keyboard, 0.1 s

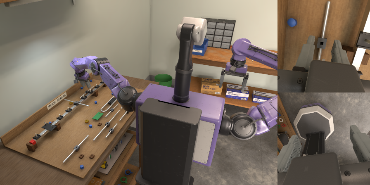R 474 559 970, 0 100 0, 92 0 -40, 94. L -395 789 1399, 12 95 28, 92 0 -38, 34. Base. Camera 859, 0 52 85, 100 1 0

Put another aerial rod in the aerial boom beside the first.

-
